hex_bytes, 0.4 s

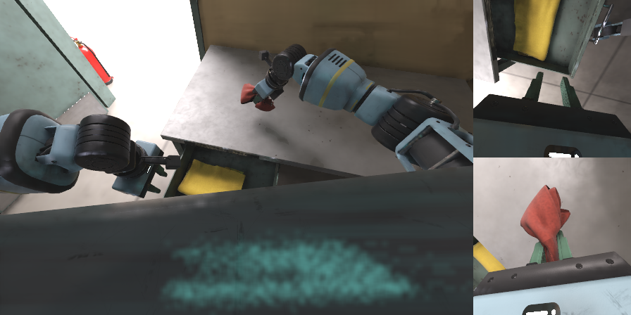R 85 488 534, -28 91 32, 73 -1 69, 19. L -205 447 182, 2 100 10, -24 10 -97, 35. Base. Camera 1379, 0 87 50, 100 0 0

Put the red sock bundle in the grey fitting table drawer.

5634B76AE6DD7AEAD1DF7800800800800800800AE0800800800
